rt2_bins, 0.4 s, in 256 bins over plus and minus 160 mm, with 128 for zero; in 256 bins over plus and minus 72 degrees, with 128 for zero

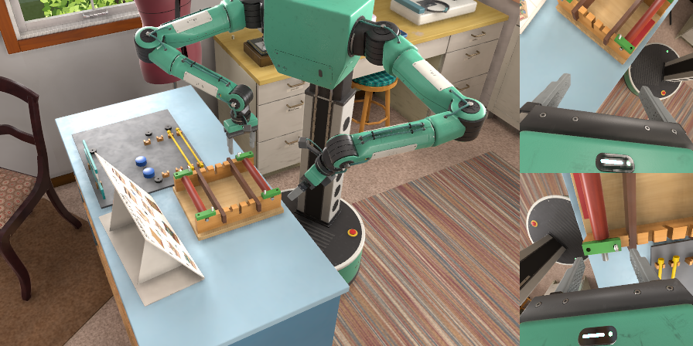R 389 -96 122, -1 0 -100, 86 -51 0, 72. L 562 246 237, -2 -53 -85, -100 4 1, 110. Base. Camera 1602 760 1267, -64 -41 -65, -54 84 0

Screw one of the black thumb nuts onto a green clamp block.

0 161 94 146 129 128 154 87 128 128 128 128 128 128 0 128 128 128
